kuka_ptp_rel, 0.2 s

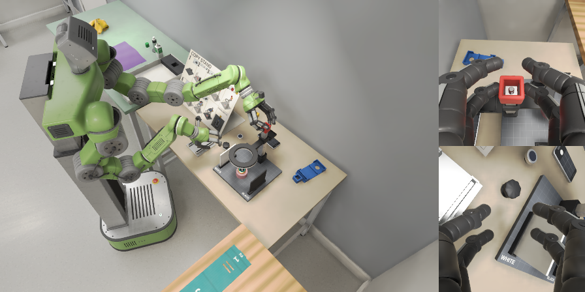R joints -10 -46 84 92 36 -112 67, 498 -124 102, 61 10 -78, 75 -37 54, 49, tips 18 -32 146, 18 33 147, -18 33 147, -18 -33 146. L joints -25 58 25 41 58 -92 85, 711 -230 279, 38 -72 -57, -89 -46 -2, 22, tips 18 19 146, 18 -19 146, -18 -21 147, -18 21 147. Torso joints 532. Base. Camera 301 -986 1203, 16 60 -79, 97 -26 0

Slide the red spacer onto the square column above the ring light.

R: GRIP(48.9)
L: PTP_REL {A1 0.05, A2 -2.31, A3 -0.26, A4 1.01, A5 -0.46, A6 1.70, A7 -1.54}
L: SET_middle({middle_x 0.0, middle_y 1.0, middle_z 0.0})
L: SET_ring({ring_x 0.0, ring_y -1.0, ring_z 0.0})
